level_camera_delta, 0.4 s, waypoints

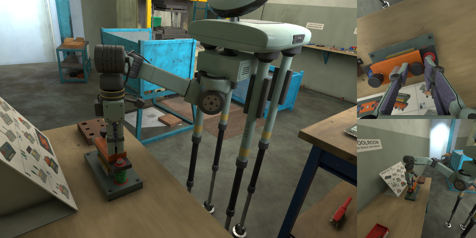R -158 383 581, 0 100 0, 31 0 -95, 32. Base. Camera 523, 3 44 90, 100 -7 0

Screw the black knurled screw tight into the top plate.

R500500500500403500483 B500500500
